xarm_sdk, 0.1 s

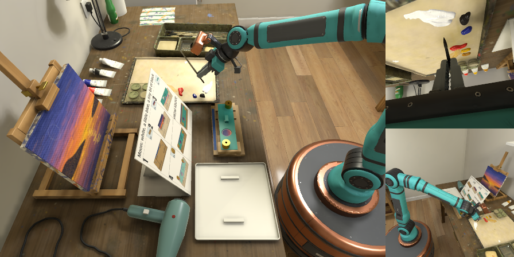R 633 -448 88, 64 -21 -74, 31 95 0, 5. Base. Camera 811 361 763, -10 -62 -78, -98 21 -4
arm.set_servo_cartesian([633.4, -448.1, 88.3, 179.9, 42.1, 161.8])
arm.set_gripper_position(42)
base.move(0.0, 0.0, 0.0)

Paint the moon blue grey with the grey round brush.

arm.set_servo_cartesian([630.1, -441.8, 70.0, 180.1, 43.8, 162.1])
arm.set_gripper_position(0)
base.move(0.0, -0.1, 0.0)
